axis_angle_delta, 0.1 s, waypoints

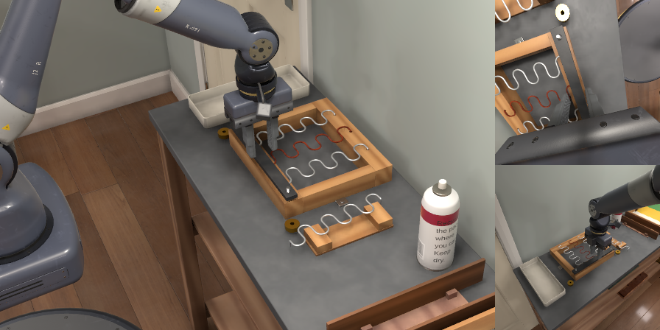R 524 -55 76, 1 1 -100, -100 3 -1, 32. Camera 44 -1121 985, 30 72 -63, 90 -44 -7

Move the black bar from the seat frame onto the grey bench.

position: -0.1 0.1 -2.0; rotation: -0.57 0.73 -0.37 0.1
